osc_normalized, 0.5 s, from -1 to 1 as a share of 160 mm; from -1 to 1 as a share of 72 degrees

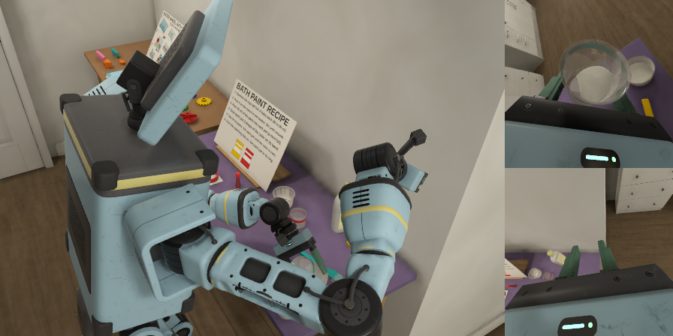R 558 -309 486, 80 16 -58, 21 -98 1, 35. L 385 -203 118, 13 -77 -63, -61 43 -66, 76. Base. Camera -165 -832 1127, 39 69 -61, 87 -49 0

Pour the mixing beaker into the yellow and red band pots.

[0.000, 0.000, 0.000, 0.000, 0.000, 0.000, 0.37, 0.359, 0.501, 0.249, -0.001, 0.008, 0.139, -0.34, 0.000, 0.000, 0.000]
